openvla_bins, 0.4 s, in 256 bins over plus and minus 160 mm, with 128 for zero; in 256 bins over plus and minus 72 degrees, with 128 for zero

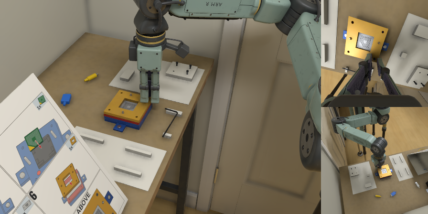R -25 -33 887, -3 77 64, 6 -64 77, 13. Base. Camera 594, 3 -76 -64

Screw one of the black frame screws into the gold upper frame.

128 128 128 128 126 127 0 128 128 128
